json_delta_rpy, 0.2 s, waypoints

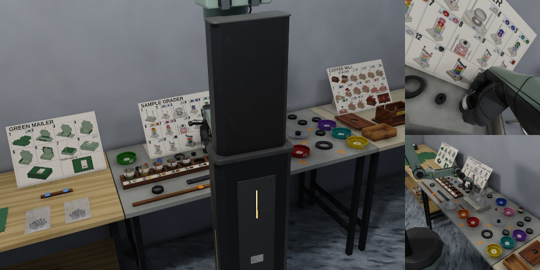R 620 -33 49, 0 0 -100, 99 -16 0, 42, tips 19 22 149, 31 81 151, 8 85 150, -13 49 79. Base. Camera -1153 386 957, 88 -20 -42, -25 -97 -6

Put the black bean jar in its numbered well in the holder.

{"arm": {"position": {"x": -5.9, "y": 0.6, "z": 20.9}, "rotation": {"roll": -0.1, "pitch": -0.1, "yaw": -0.2}, "grip": 0.22, "thumb": {"thumb_x": 2.0, "thumb_y": 10.0, "thumb_z": -1.0}, "index": {"index_x": -0.9, "index_y": -2.6, "index_z": -0.9}, "middle": {"middle_x": 0.0, "middle_y": -3.8, "middle_z": -0.7}, "ring": {"ring_x": 0.0, "ring_y": 0.0, "ring_z": -3.8}}}
